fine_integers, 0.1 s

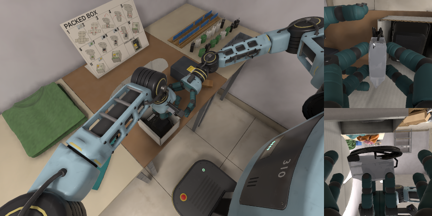R 424 -66 157, 2 94 -34, -100 3 3, 105, tips 19 -61 131, 19 61 131, -19 61 131, -19 -61 131. L 425 -30 173, -1 -34 -94, 2 94 -34, 18, tips 19 17 131, 19 -18 131, -19 -18 131, -19 17 131. Base. Camera 242 188 654, 36 -36 -86, -73 -68 -2
42358,-6554,15685,-14232,15027,10309,10534,1861,-6061,13100,1857,6093,13087,-1857,6092,13079,-1857,-6074,13108,42481,-2978,17316,-301,-30878,5419,1798,1872,1659,13064,1857,-1759,13100,-1857,-1764,13099,-1857,1657,13118,0,0,0

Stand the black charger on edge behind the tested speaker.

42304,-10656,17005,-13805,15857,10402,10547,1860,-6066,13096,1857,6170,13160,-1857,6170,13049,-1857,-6081,13102,42492,-3030,17372,-454,-30913,5486,327,1872,53,12415,1857,583,12035,-1857,577,12035,-1857,-845,11963,-4,19,-3
